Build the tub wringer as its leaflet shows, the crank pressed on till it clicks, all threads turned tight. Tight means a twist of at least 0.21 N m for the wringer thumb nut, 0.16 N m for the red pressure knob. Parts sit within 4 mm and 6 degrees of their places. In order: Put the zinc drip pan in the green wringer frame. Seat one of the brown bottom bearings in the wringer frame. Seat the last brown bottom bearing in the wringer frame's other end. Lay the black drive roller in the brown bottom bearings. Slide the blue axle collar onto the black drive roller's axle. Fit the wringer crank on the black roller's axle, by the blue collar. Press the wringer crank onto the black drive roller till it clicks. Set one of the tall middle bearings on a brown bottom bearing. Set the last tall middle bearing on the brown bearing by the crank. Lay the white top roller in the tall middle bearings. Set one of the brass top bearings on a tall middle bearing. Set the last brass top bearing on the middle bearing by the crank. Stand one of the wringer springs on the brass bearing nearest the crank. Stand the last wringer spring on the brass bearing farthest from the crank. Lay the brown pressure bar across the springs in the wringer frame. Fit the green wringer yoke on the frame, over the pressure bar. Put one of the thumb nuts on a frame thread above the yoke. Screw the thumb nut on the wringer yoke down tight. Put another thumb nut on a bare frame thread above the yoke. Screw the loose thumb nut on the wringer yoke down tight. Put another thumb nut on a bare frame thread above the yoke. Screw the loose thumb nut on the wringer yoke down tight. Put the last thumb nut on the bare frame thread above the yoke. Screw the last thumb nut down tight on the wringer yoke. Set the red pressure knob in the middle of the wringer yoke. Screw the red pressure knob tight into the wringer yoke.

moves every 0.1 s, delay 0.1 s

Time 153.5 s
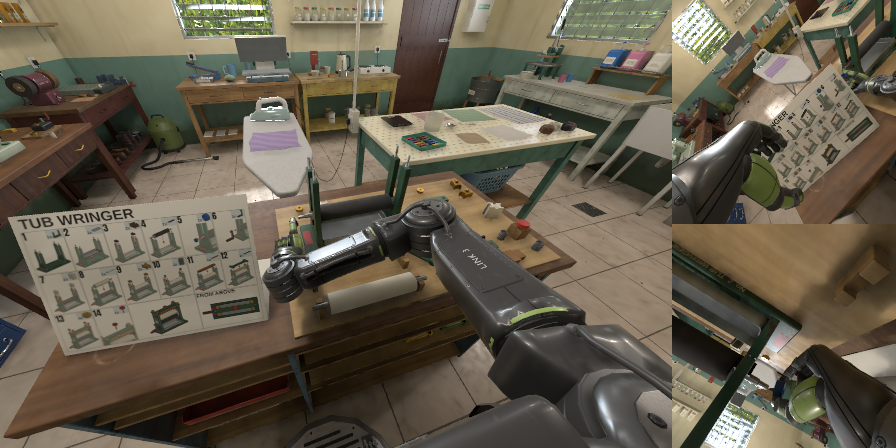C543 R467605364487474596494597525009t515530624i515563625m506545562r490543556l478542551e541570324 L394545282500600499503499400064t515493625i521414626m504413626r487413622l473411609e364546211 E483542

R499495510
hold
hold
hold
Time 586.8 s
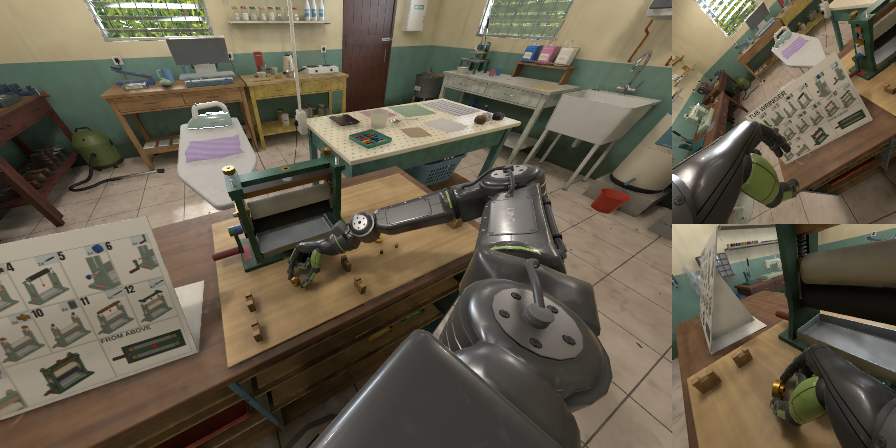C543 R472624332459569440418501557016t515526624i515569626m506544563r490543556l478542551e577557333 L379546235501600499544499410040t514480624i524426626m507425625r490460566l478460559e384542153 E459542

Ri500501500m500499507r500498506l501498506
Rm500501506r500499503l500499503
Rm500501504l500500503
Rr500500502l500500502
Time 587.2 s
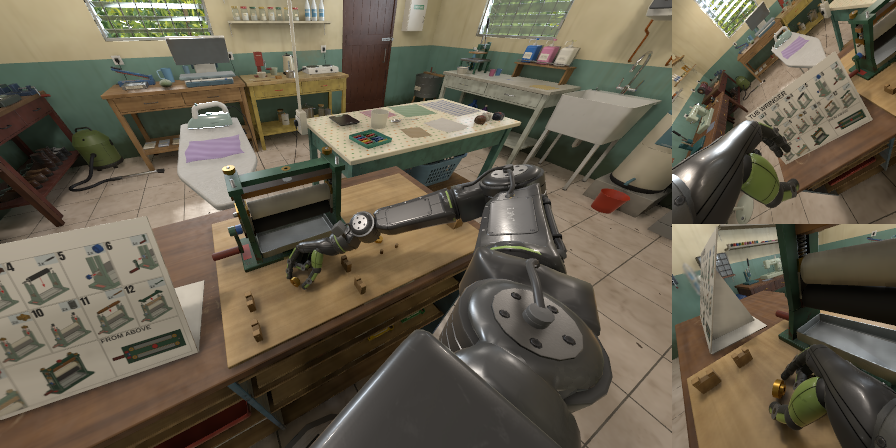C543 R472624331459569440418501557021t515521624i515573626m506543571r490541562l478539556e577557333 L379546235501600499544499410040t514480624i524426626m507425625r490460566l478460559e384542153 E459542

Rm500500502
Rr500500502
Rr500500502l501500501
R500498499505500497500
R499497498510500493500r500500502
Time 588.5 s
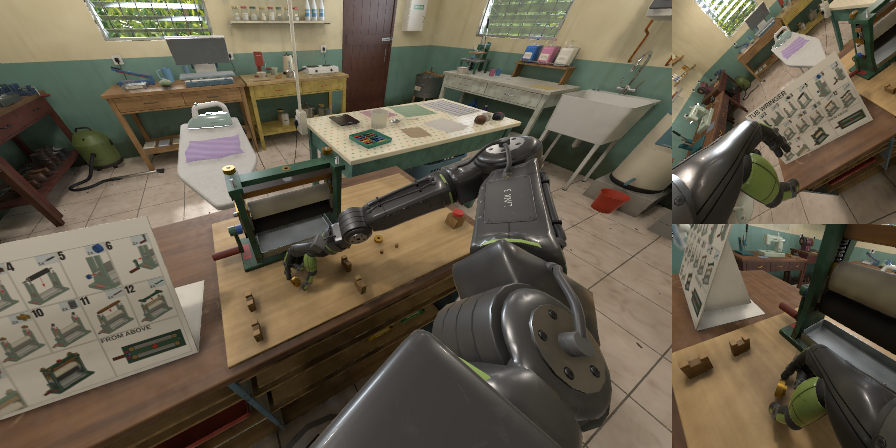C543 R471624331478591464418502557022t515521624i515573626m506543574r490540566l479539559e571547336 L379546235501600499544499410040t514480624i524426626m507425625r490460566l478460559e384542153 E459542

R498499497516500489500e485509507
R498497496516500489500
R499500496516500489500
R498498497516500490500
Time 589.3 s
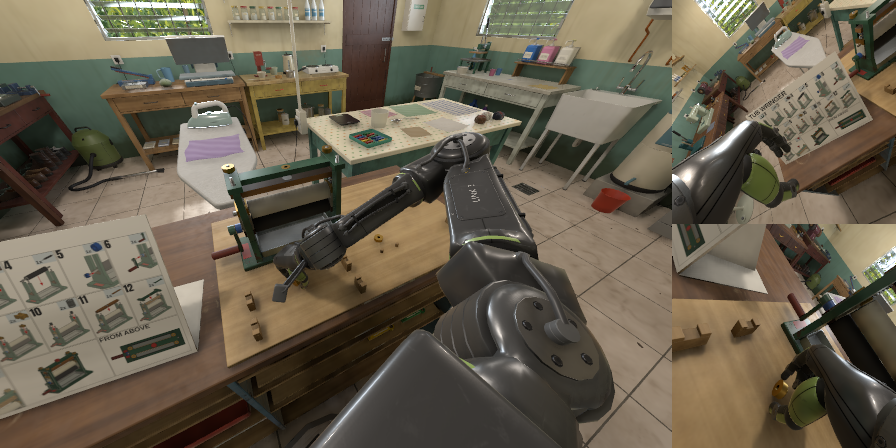C543 R470622330509599511418501557022t515521624i515573626m506543574r490540566l479539559e551547343 L379545235501600499544499410040t514480624i524426626m507425625r490460566l478460559e384541153 E459542

R499501496515500489500
R499501496516500489500
R499501497516500489500
R499501497516500489500e452499496
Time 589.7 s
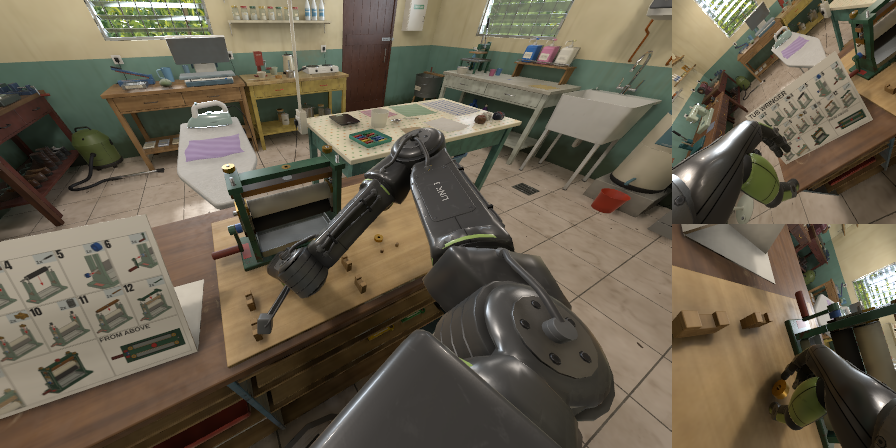C543 R470622330524591533418501557022t515521624i515573626m506543574r490540566l479539559e533546345 L379545235501600499544499410040t514480624i524426626m507425625r490460566l478460559e384541153 E459542

R500502496516500489500
R499502497515500489500
R500502498511500492500
R501499499
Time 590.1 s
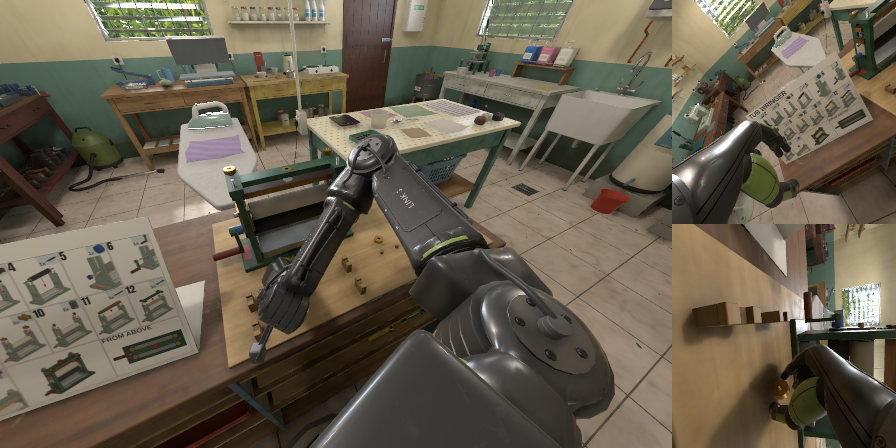C543 R470624329538576553418501557022t515521624i515573626m506543574r490540566l479539559e514548342 L379546235501600499544499410040t514480624i524426626m507425625r490460566l478460559e385542153 E459542

hold
hold
hold
hold
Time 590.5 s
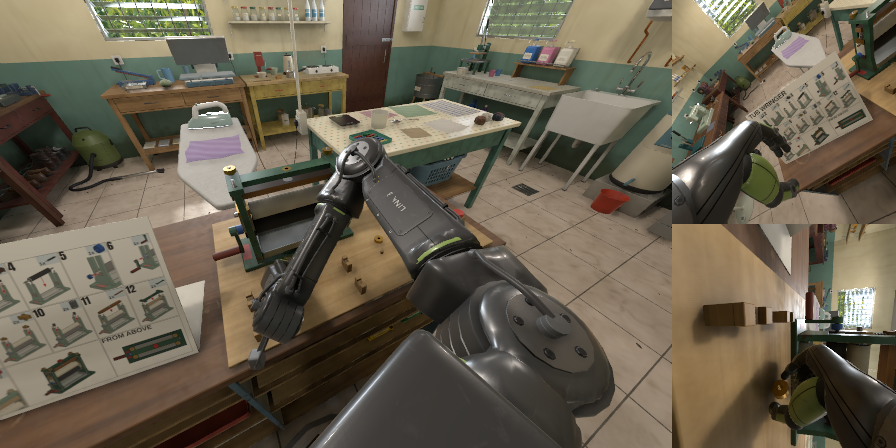C543 R470624329540572556418501557022t515521624i515573626m506543574r490540566l479539559e510549342 L379546235501600499544499410040t514480624i524426626m507425625r490460566l478460559e385542153 E459542

hold
R501499501t500505500i500494500
hold
Rt500505500i500494500
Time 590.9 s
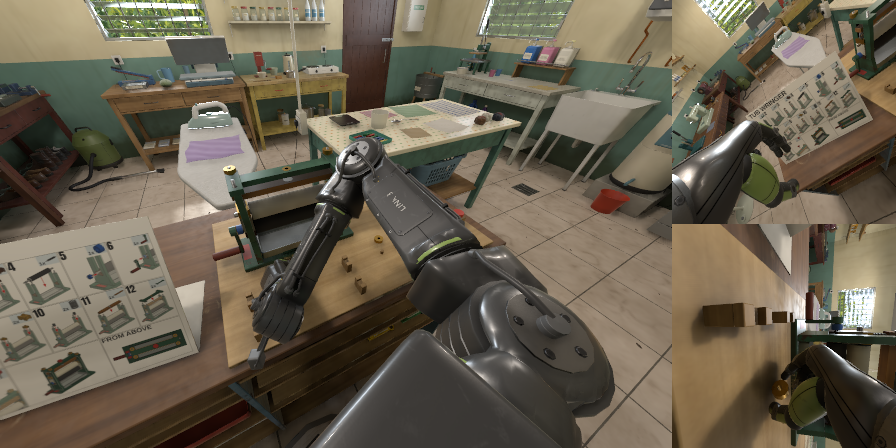C543 R470623329540572556418501557020t515522624i515571626m506543574r490540566l479539559e511549342 L379546235501600499544499410040t514480624i524426626m507425625r490460566l478460559e385542153 E459542

Rt500504500i500495500
R501499500t500504500
Rt500504500
Rt501506498i501491497m500500499r500500499
Rt501513496i502485495m500500497r500500497l500500497
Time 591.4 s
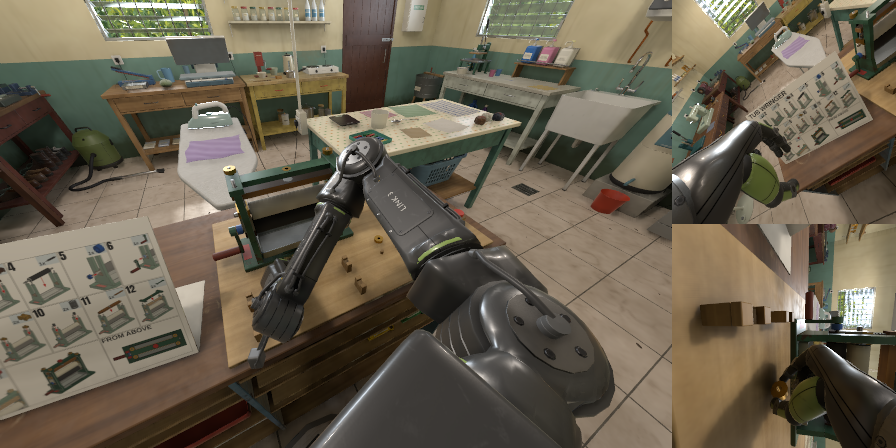C543 R470623330540572556418501557012t515527625i515566626m506543574r490540566l479539559e511549342 L379546235501600499544499410040t514480624i524426626m507425625r490460566l478460559e385542153 E459542

Rt501514496i502484495
Rt501516495i502485495m500500497r500500497
Rt502519494i503482494m500500497r500500497l501501498
Rm500500497l501501498
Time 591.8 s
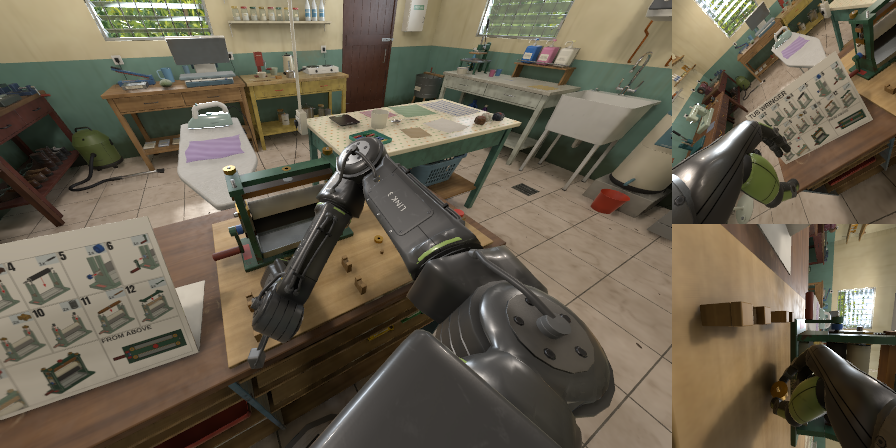C543 R470623330540572556418501557010t515528624i515563625m506543571r490540563l479540556e511549342 L379546235501600499544499410040t514480624i524426626m507425625r490460566l478460559e385542153 E459542

Rm500500497r500500497l500501498
Rt501518495m500500497r500500497l500500498
hold
Rt501516495i503483494m500500497r500501498l500501498
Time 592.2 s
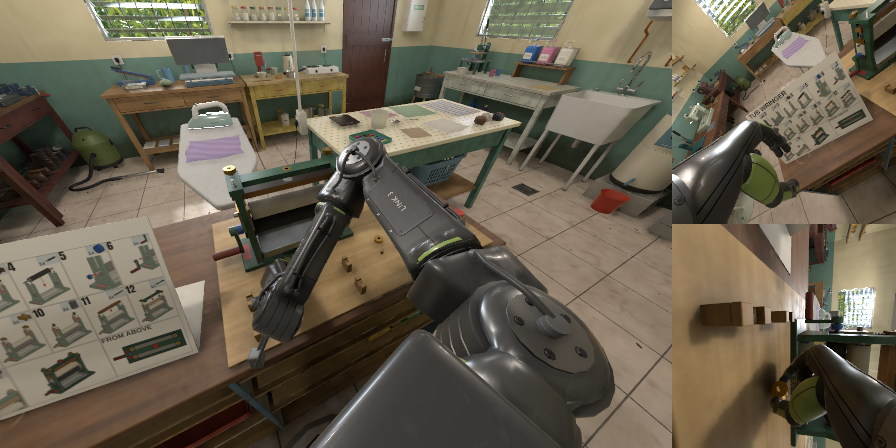C543 R470623330540572556418501557010t515528624i515563625m506543567r490540559l479541554e511549342 L379546235501600499544499410040t514480624i524426626m507425625r490460566l478460559e385542153 E459542

R502499500
Rt501515496i502485495m500501498l500501498
Rm500501498r499501499
hold
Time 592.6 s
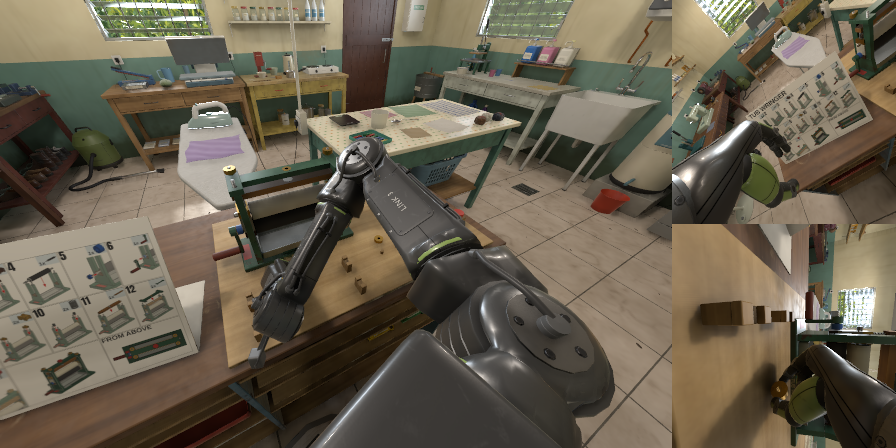C543 R470623330540572556418501557010t515528624i515563625m507544564r491541557l478542552e511549342 L379546235501600499544499410040t514480624i524426626m507425625r490460566l478460559e385542153 E459542

Rm500501499r499501499
R501497500
R501494500
R502492500497500503500r500502499
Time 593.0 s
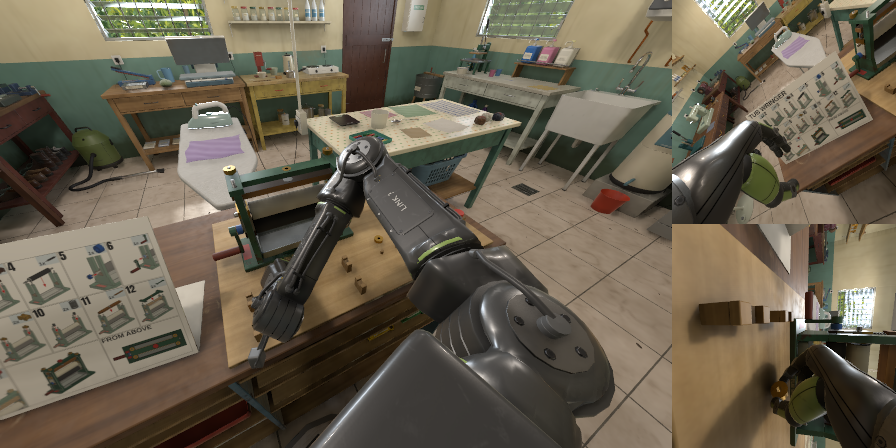C543 R470623330540572556418501557011t515528624i515563625m507545563r490542556l478542551e511549342 L379546235501600499544499410040t514480624i524426626m507425625r490460566l478460559e385542153 E459542

R502491501491500507500
R503490503486500510500e540487508
R504491503484500511500
R504492502484500511500
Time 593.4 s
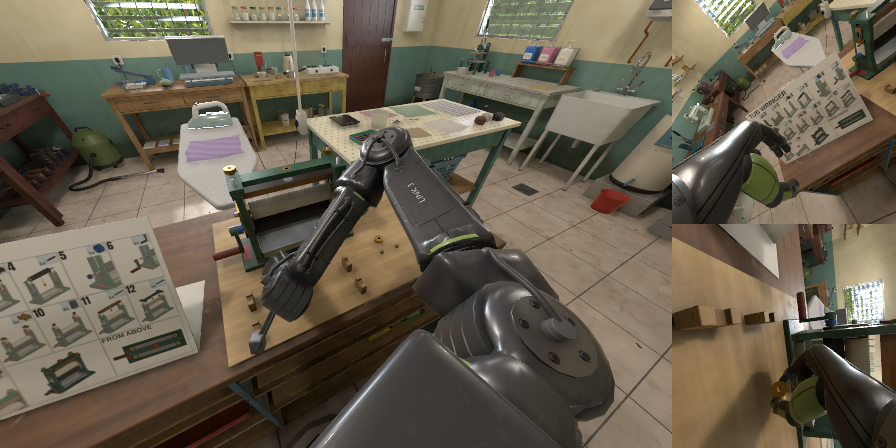C543 R470620330532584545418500557011t515528624i515563625m507545563r490543556l478542551e521545344 L379546235501600499544499410040t514480624i524426626m507425625r490460566l478460559e385542153 E459542

R503494502484500511500
R502495503485500511500
R503497503484500511500
R503498503484500511500
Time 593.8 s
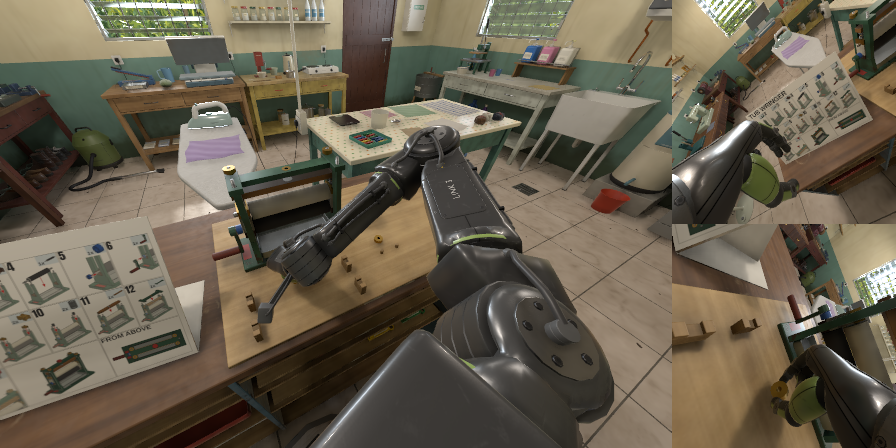C543 R470618330517596524418501557011t515528624i515563625m507545563r490543556l478542551e541545345 L379546235501600499544499410040t514480624i524426626m507425625r490460566l478460559e385542153 E459542

R504498504484500512500
R504499503485500512500e539505490
R503499503485500511500
R503499503484500511500
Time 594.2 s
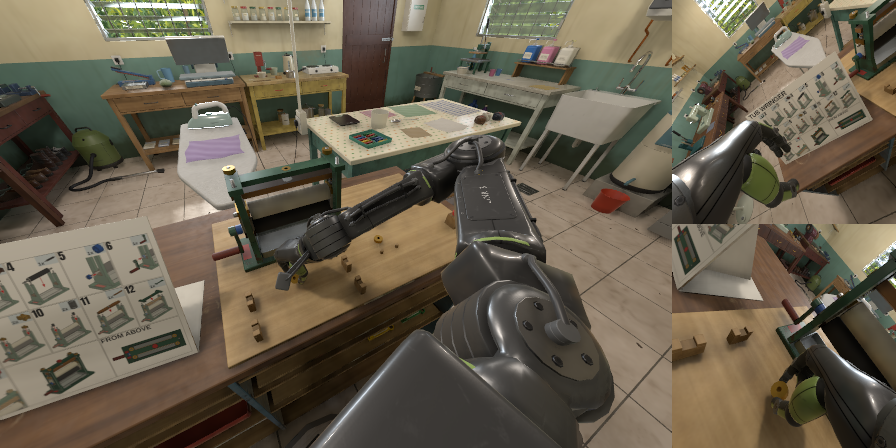C543 R471618331501600501418500557011t515528624i515563625m507545563r490543556l478542551e559547341 L379546235501600499544499410040t514480624i524426626m507425625r490460566l478460559e384542153 E459542

R503500503484500511500
R503500502484500511500
R503500502484500511500
R503501503485500511500
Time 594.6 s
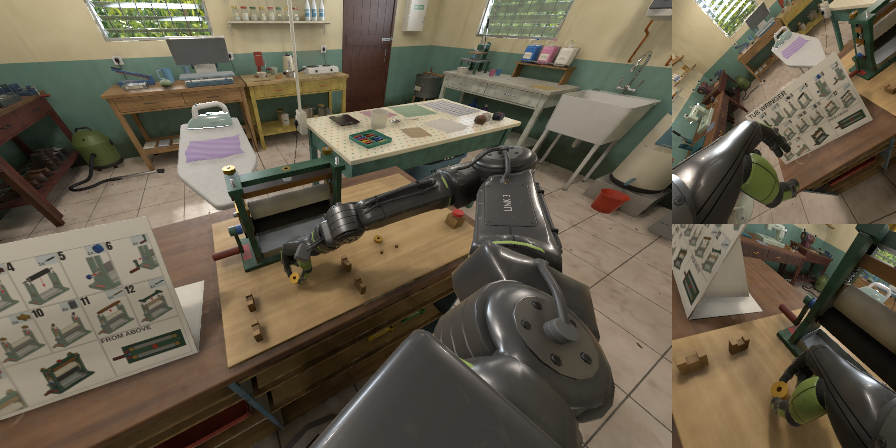C543 R471619331485596477418501557011t515528624i515563625m507545563r490543556l478542551e570550337 L379546235501600499544499410040t514480624i524426626m507425625r490460566l478460559e384542153 E459542

R503502503485500511500
R503502502485500511500
R502502502485500511500
R502503502486500510500
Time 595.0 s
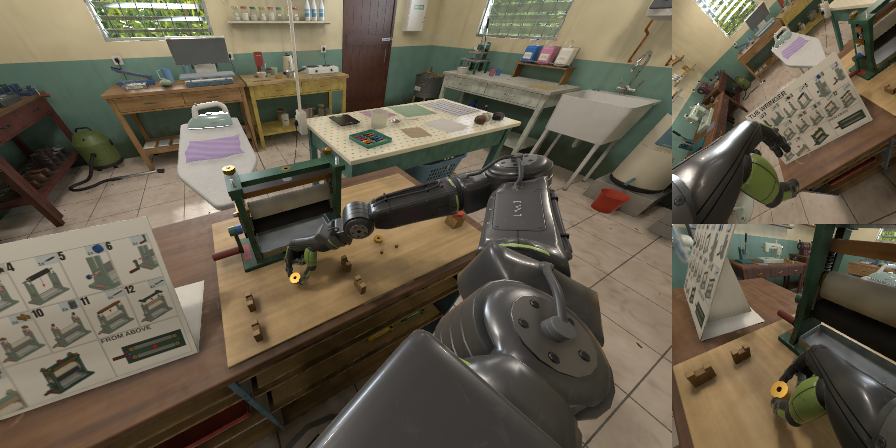C543 R471619331470585456418501557011t515528624i515563625m507545563r490543556l478542551e576552333 L379546235501600499544499410040t514480624i524426626m507425625r490460566l478460559e384542153 E459542

R502504503486500509500e505515495
R502503502487500509500e505520495
R502501500492500506500
hold
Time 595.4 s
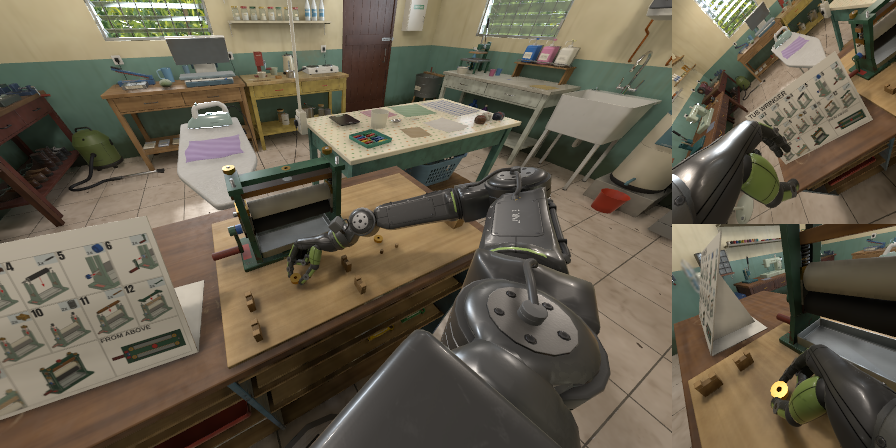C543 R471620332460570441418501557011t515528624i515563625m507545563r490543556l478542551e579557332 L379546235501600499544499410040t514480624i524426626m507425625r490460566l478460559e384542153 E459542

hold
R500499499
R500500499
R500503500499500500500
R501507500498500499500
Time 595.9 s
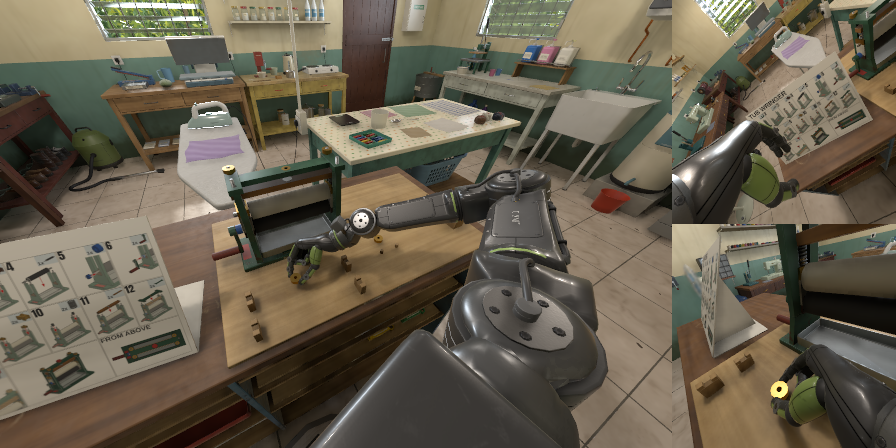C543 R471620332459569441418501557011t515528624i515563625m507545563r490543556l478542551e579558331 L379546235501600499544499410040t514480624i524426626m507425625r490460566l478460559e384542153 E459542

R501509500498500499500
R501508500498500499500t502512497i502489497
R501504501t501504499i501496499
R501501500t500499500i500501500
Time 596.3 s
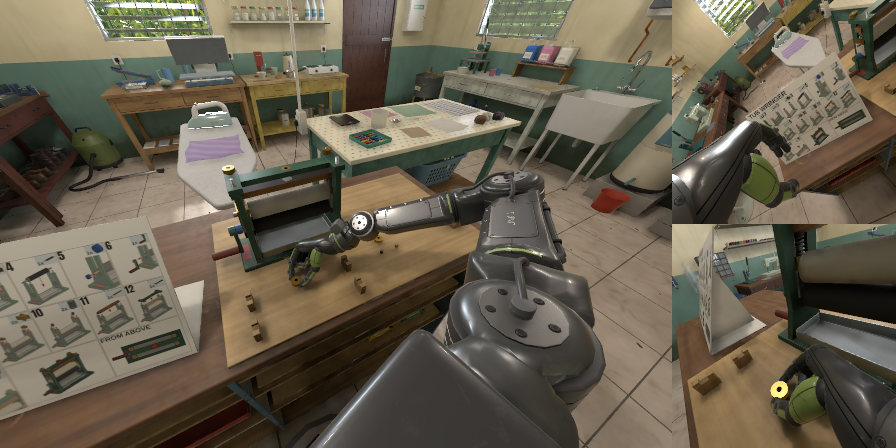C543 R471624332460568439418503557011t515528624i515563625m507545563r490543556l478542551e578560332 L379546235501600499544499410040t514480624i524426626m507425625r490460566l478460559e384542153 E459542

Rt500497500i500503500
Rt500495500i500505500
Rt500490500i500511500m500498503r500498504l500498504
Rt500494500i500509500m500498507r500499503l500499503
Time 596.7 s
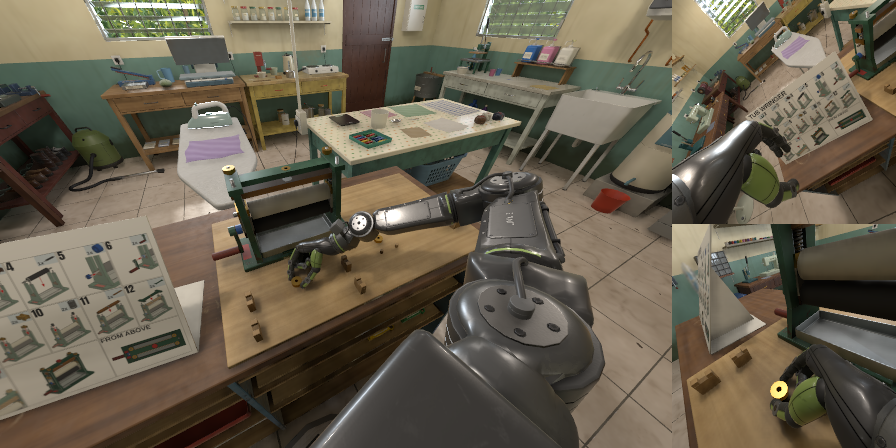C543 R472624332460568438418504557016t515525624i515567625m507545563r490543556l478542551e577560332 L379546235501600499544499410040t514480624i524426626m507425625r490460566l478460559e384542153 E459542

Ri500505500m500499508r500498507l501498506
Rm500500506r500499504l501499504
Rm500500505r500500504l500500503
Rr500500502l500500502
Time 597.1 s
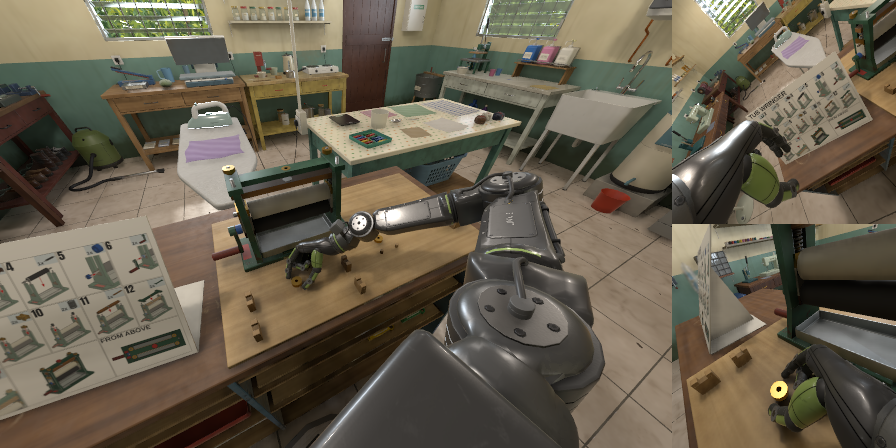C543 R472624332460568438418504557026t515518624i515575625m507543571r490541562l479539557e577560332 L379546235501600499544499410040t514480624i524426626m507425625r490460566l478460559e384542153 E459542

Rr500500502l500500502
hold
Rr500500501
Rr500499501
R501498499t500499500i500501500
R501490499
R501480500
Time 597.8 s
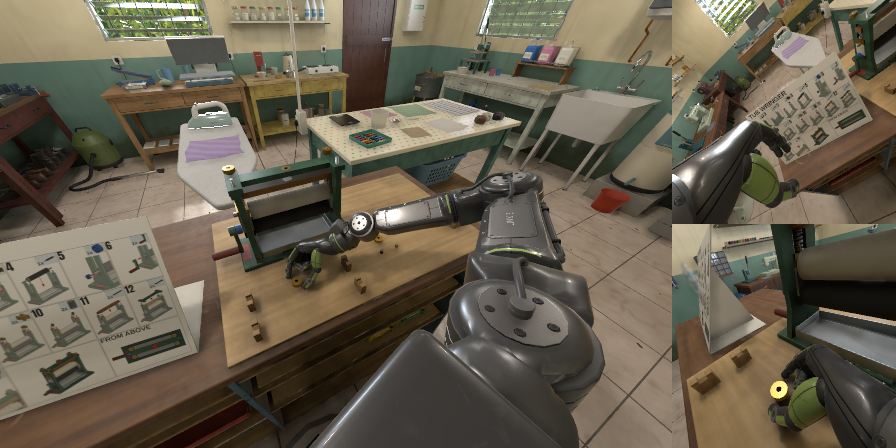C543 R472624332460568438418504557026t515518624i515575625m507543574r490540566l478539559e578560332 L379546235501600499544499410040t514480624i524426626m507425625r490460566l478460559e384542153 E459542

R500476500
R500478499
R501486499
R501494499
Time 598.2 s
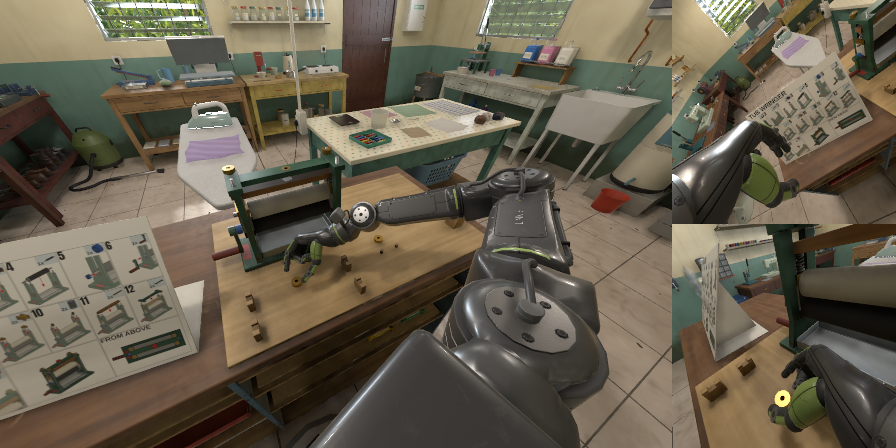C543 R472616332460568439418504557027t515518624i515576625m507543574r490540566l478539559e580557331 L379546235501600499544499410040t514480624i524426626m507425625r490460566l478460559e384542153 E459542

hold
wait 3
R500499499
R499499499
hold
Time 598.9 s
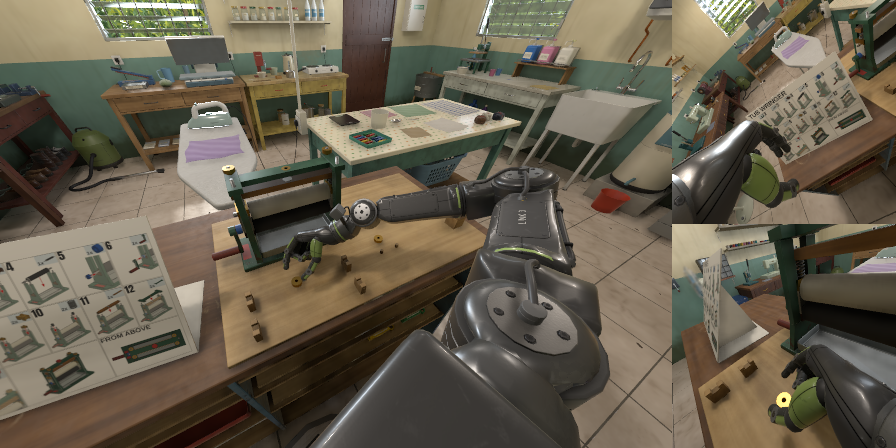C543 R472614332460568438418504557027t515518624i515576625m507543574r490540566l478539559e580557331 L379546235501600499544499410040t514480624i524426626m507425625r490460566l478460559e384542153 E459542

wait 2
Rt500499500i500502500m500500501
Rt500493502i501509502m499501512
Rt500483502i504516502m498511532
Rt500476499i505524499m499539546
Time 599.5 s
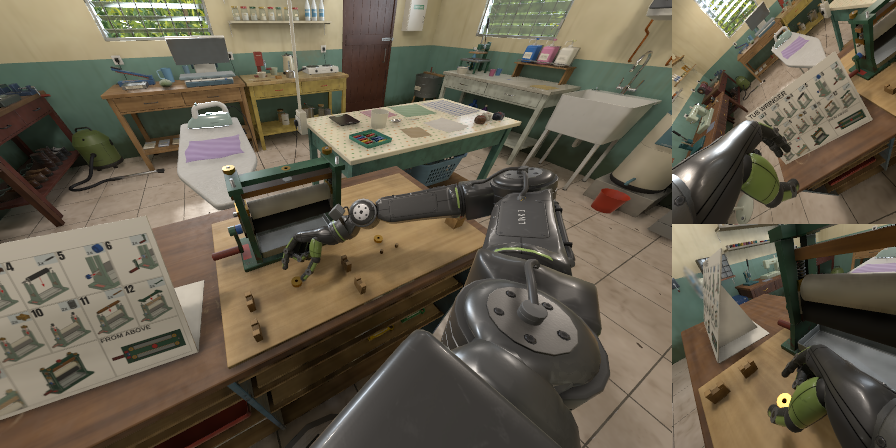C543 R471614332460568438418504557030t515516625i515579626m506543577r490540566l478539559e580557331 L379546235501600499544499410040t514480624i524426626m507425625r490460566l478460559e384542153 E459542

Rt500478497i506520497m501559537
Ri505512497m502544517
Rm501525502
Rm500511500
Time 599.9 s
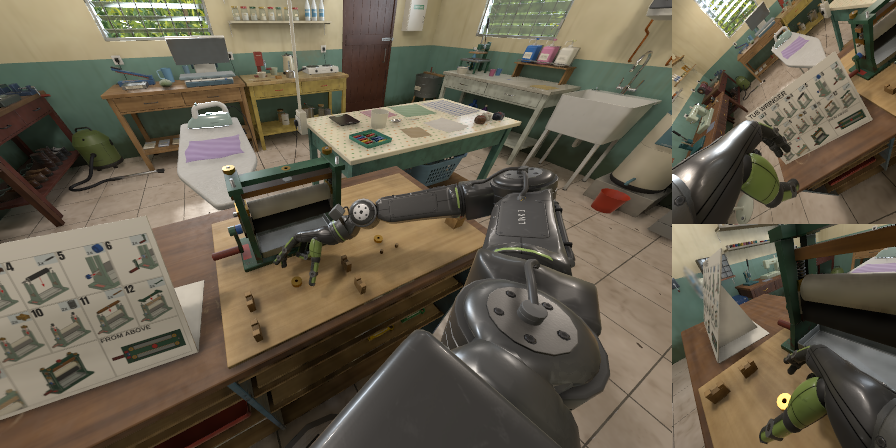C543 R471614332460568438418504557095t515489623i522604625m506596626r490540566l478539559e580557331 L379546235501600499544499410040t514480624i524426626m507425625r490460566l478460559e384542153 E459542

Rm500507500
hold
R501499499502498499500t500511501i500485501m500489499
R500498499507494498500i500484501m500488500
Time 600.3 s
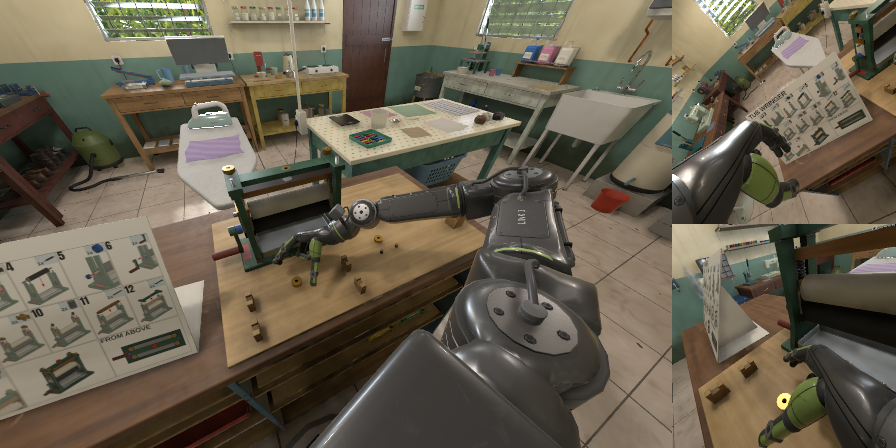C543 R471614332460568438418504557096t515488623i524606624m506606625r490540566l478539559e580557331 L379546235501600499544499410040t514480624i524426626m507425625r490460566l478460559e384542153 E459542

R499497498512489498500t500514501i500487500m500488500
R499497497517484497500t500512500i500489500m500488500
R499497497521481496500t500513500i500488500m500488500
R498496497523480496500t500513500i500488500m500488500
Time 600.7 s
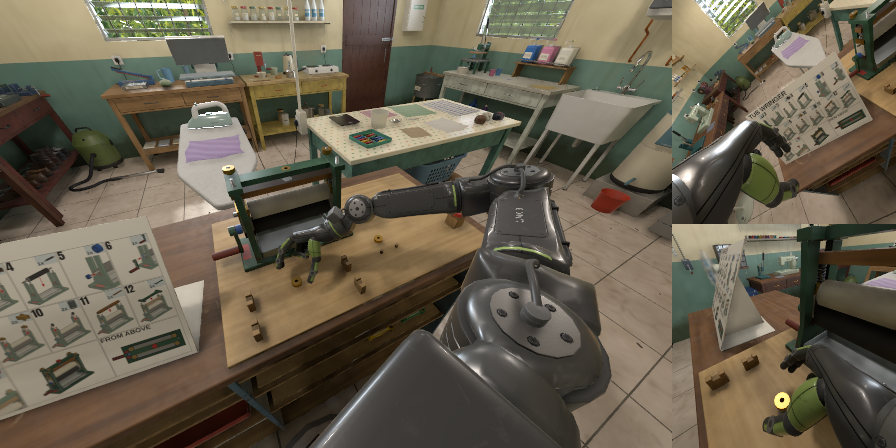C543 R471614332472579445410498544070t515503624i523587625m506591625r490540566l478539559e578556332 L379546235501600499544499410040t514480624i524426626m507425625r490460566l478460559e384542153 E459542

R499497497523480496500t500512500i500495500m500488500e488492508
R499498496522480496500t500503500i500496500m500495500
R499497496522480496500t500502500m500495500
R499497495522480496500i500499500m500499500
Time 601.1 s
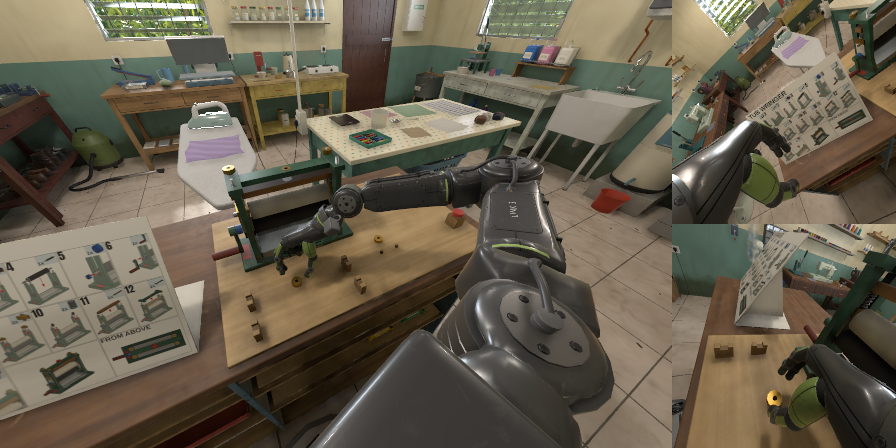C543 R471614332490595469401494514044t515517624i523577625m506576625r490540566l478539559e573553335 L379546235501600499544499410040t514480624i524426626m507425625r490460566l478460559e384542153 E459542

R500498496520482497500t501507499i500497499m500496499r500500499l501500499
R501499496515486498500t500502500i500498500m500499500r500500501l501500500
R501499498509492498500t501508499i500495500m500495499r500500499l500500499
R501499499504497499500t500499500i500501500m500501500r500500501l500500501
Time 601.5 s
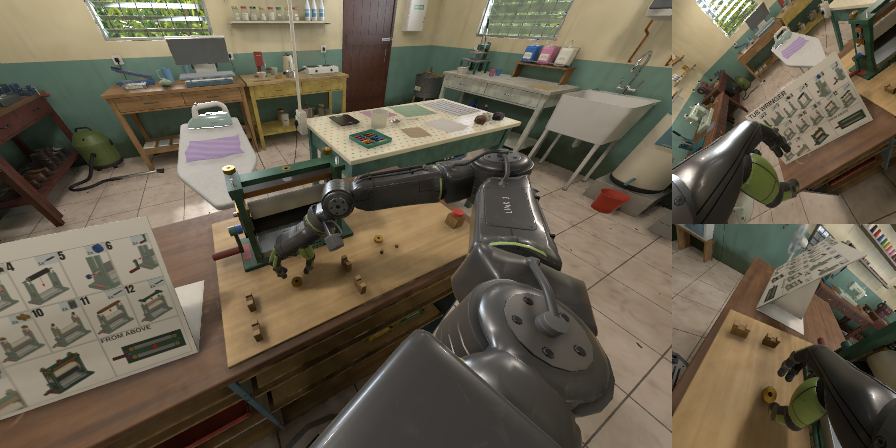C543 R472614331500600496401499486038t515520624i523573625m506573625r490540565l479539559e569552337 L379546235501600499544499410040t514480624i524426626m507425625r490460566l478460559e384542153 E459542

Ri500502500
R501499499
hold
R501504499
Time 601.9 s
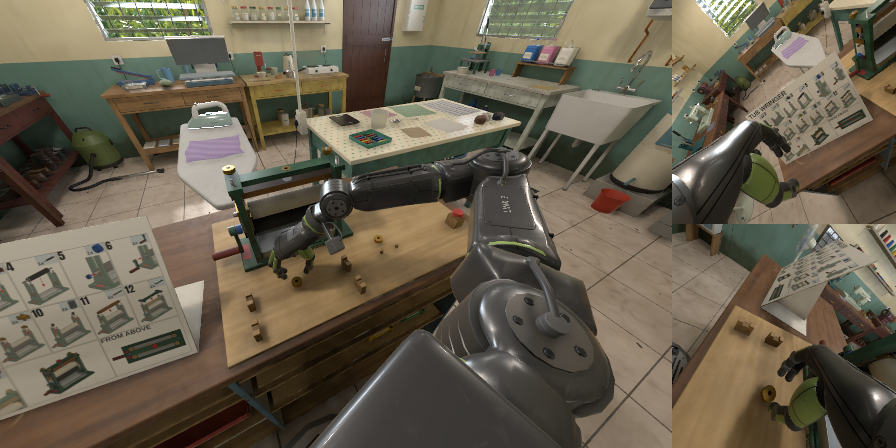C543 R472614331501600499401501484039t515520624i523574625m506574625r490540566l479539560e569551337 L379546235501600499544499410040t514480624i524426626m507425625r490460566l478460559e384542153 E459542

R501513499
R501521500
R501523500
R501517499
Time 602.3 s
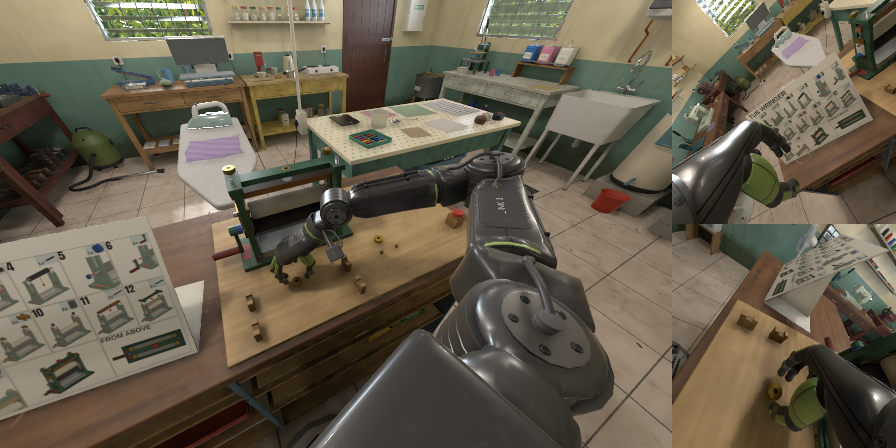C543 R472620331501600499401501484039t515520624i523574625m506574625r490540566l479539560e568553338 L379546235501600499544499410040t514480624i524426626m507425625r490460566l478460559e384542153 E459542

R501507499
hold
R501499500
Rt500511500i500489500m500489500
Rt500505500i500498500m500499500r500500499
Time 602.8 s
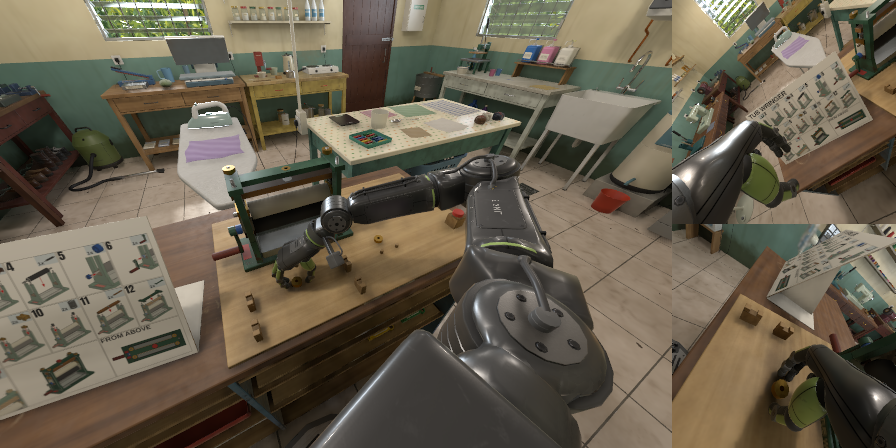C543 R472624331501600499401501484039t515520624i523574625m506574625r490540566l479539560e567555338 L379546235501600499544499410040t514480624i524426626m507425625r490460566l478460559e384542153 E459542

Rt501516496i499493498m500493498r500500497l500500498
Rt500503500i500495500m500496500r500501500l501500500
Rt500500501i500497501m500497501r500500501
Rt500501500i500499500m500500501r500500501l500500501
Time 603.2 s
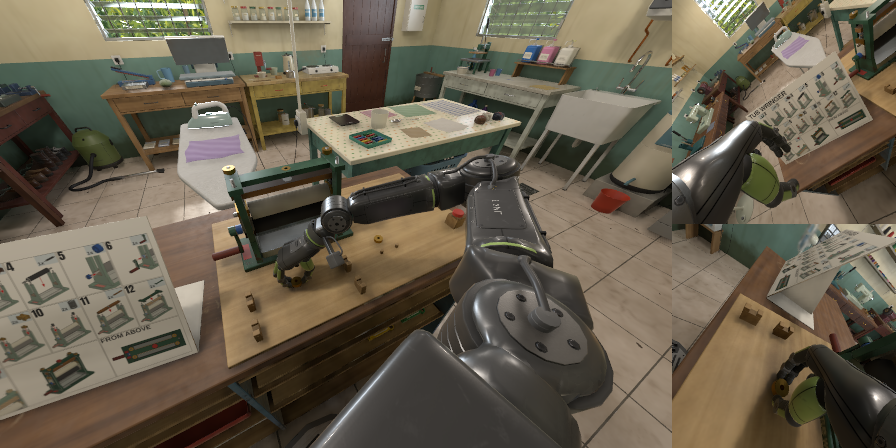C543 R472624331501600499401500484022t515530623i523568625m506567624r490540565l479539559e567555338 L379546235501600499544499410040t514480624i524426626m507425625r490460566l478460559e384542153 E459542

Rt502518494i499495497m500495497r500500498l500500498
Rt504530488i498488496m499488494r500500497
Ri498487496r500500497l501500497
Rt503527488i498485495m500487494r500500497l501500497
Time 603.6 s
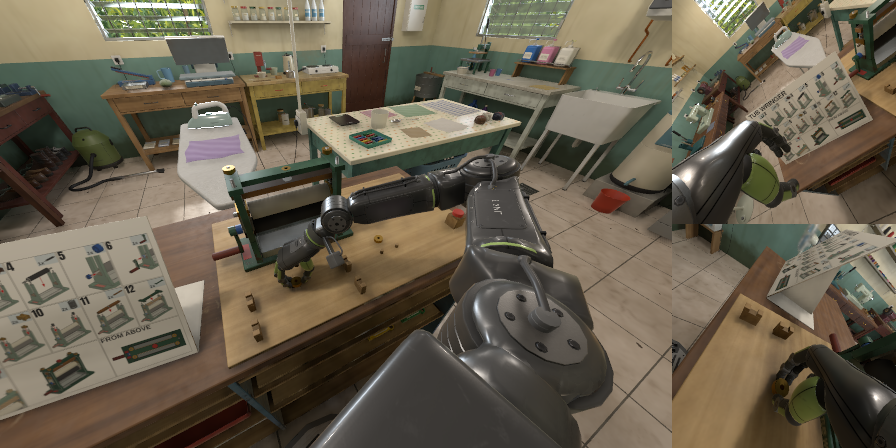C543 R472624331501600499401501484019t516533623i523567625m506566624r490540564l479539558e567555338 L379546235501600499544499410040t514480624i524426626m507425625r490460566l478460559e384542153 E459542

Rt502528488i498481494m500484494r500500497
Rt502527488r500500497l500500498
Rt502526489i498482495m500485495r500500497l500500498
R501493499t501524491i498485496m501488496l500500498
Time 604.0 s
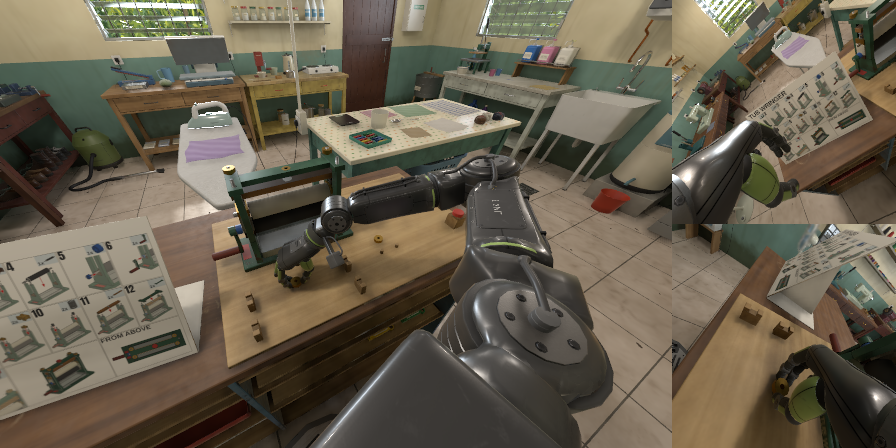C543 R472624331501600499401501484017t516533623i524566625m505565624r490540560l479539555e567555338 L379546235501600499544499410040t514480624i524426626m507425625r490460566l478460559e384542153 E459542

R500483500t501522492i498487496m501489496r500501497l500501498
R498470502500499500500t500519493i497489497m501490496e500488500 Le500500500
R494460504500497500500t501517494i498491497m500492497l500501499
R491452506500496500500t501515495i498492498m500493498r499501499l500501499
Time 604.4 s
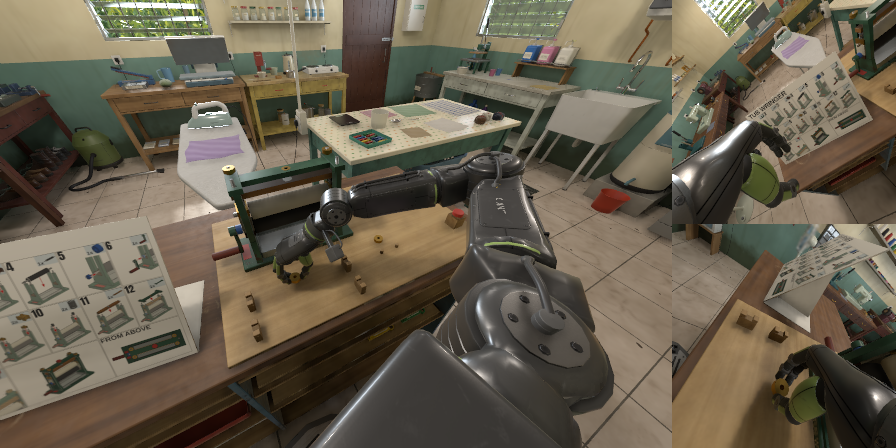C543 R471617331501600499401500483018t516532623i524566625m506565625r490541557l479540552e568552338 L379546235501600499544499410040t514480624i524426626m507425625r490460566l478460559e384542153 E459542

R489449507500495499500t501514496
R489447507500495500500t501513496i498492498r500502499l500501499
R489446507500495500500e485482504
R489446507500495500500m500494498e483481504
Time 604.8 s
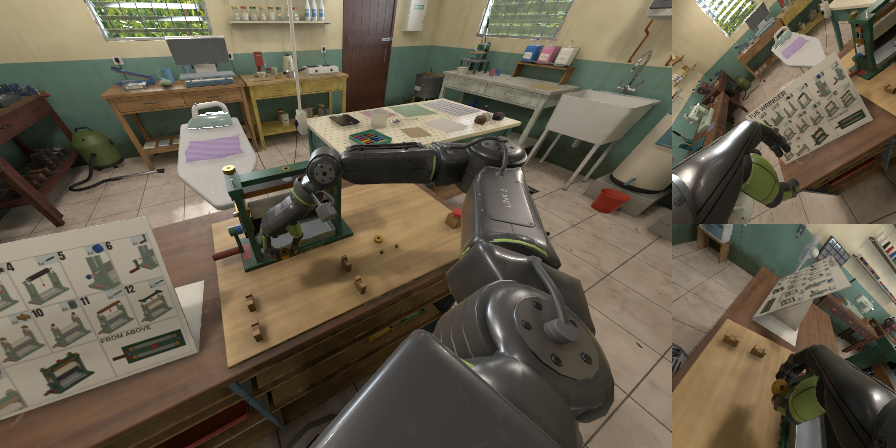C543 R467596335501600499403501477019t515532624i524566625m506566625r490542556l478541551e564546339 L379546235501600499544499410040t514480624i524426626m507425625r490460566l478460559e384542153 E459542

R488446508500495500500e480481504
R489448508500495500500e479480503
R488447508500495500500e477479502
R485449510500495500500e472480502
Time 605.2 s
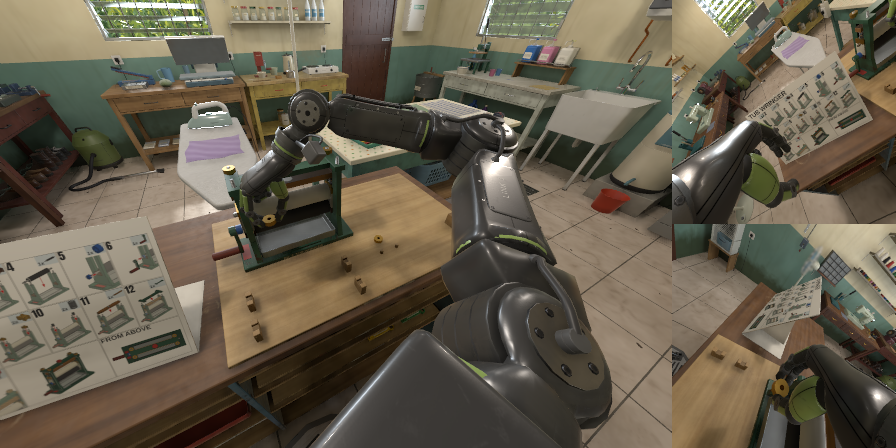C543 R461573339501600499405500469019t516532624i524566625m506566625r490543556l478542551e556538341 L379546235501600499544499410040t514480624i524426626m507425625r490460566l478460559e385542153 E459542

R480453514500494500500e464480502
R473463519500494500500e458483501
R466479525499495501500e453488500
R468494524499496501500e457497500
